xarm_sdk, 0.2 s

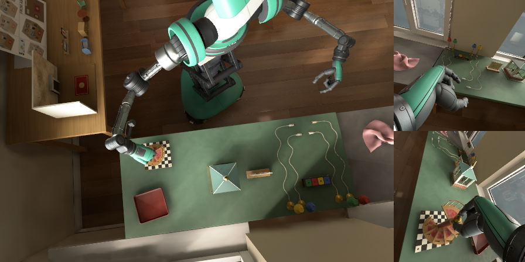R 336 -608 939, 0 -1 -100, 83 56 0, 3, tips 16 34 124, 16 58 125, 7 45 63, -10 43 55, -23 42 51. L 520 275 967, -3 -75 -66, -100 4 0, 28, tips 15 -17 124, 15 -76 125, 6 -43 74, -10 -41 66, -21 -40 59. Base. Camera 538 -464 2022, -15 10 -98, 55 84 0
right.set_servo_cartesian([336.1, -607.9, 939.2, 180.0, 0.4, 124.4])
right.set_gripper_position(25)
right.move_thumb(16.0, 33.8, 124.3)
right.move_index(15.8, 58.1, 125.0)
right.move_middle(6.8, 45.1, 62.6)
right.move_ring(-9.7, 43.0, 55.4)
right.move_little(-22.5, 42.3, 50.9)
left.set_servo_cartesian([520.3, 274.8, 967.4, 179.7, -48.3, -92.0])
left.set_gripper_position(244)
left.move_thumb(15.1, -17.4, 124.2)
left.move_index(14.7, -76.5, 125.4)
left.move_middle(6.0, -43.4, 73.9)
left.move_ring(-9.6, -40.6, 66.0)
left.move_little(-21.1, -39.6, 59.2)
base.move(0.0, 0.0, 0.0)

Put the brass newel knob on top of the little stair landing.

right.set_servo_cartesian([336.3, -608.0, 939.1, 180.0, 0.4, 123.4])
right.set_gripper_position(0)
right.move_thumb(17.0, 50.8, 118.3)
right.move_index(17.8, 43.1, 119.0)
right.move_middle(6.7, 45.2, 62.6)
right.move_ring(-9.8, 43.0, 55.2)
right.move_little(-22.2, 42.3, 51.1)
left.set_servo_cartesian([520.5, 274.7, 967.4, 179.7, -48.3, -92.0])
left.set_gripper_position(245)
left.move_index(14.6, -76.2, 125.4)
left.move_middle(5.8, -43.9, 73.7)
left.move_ring(-9.6, -40.6, 66.1)
left.move_little(-20.9, -39.6, 59.2)
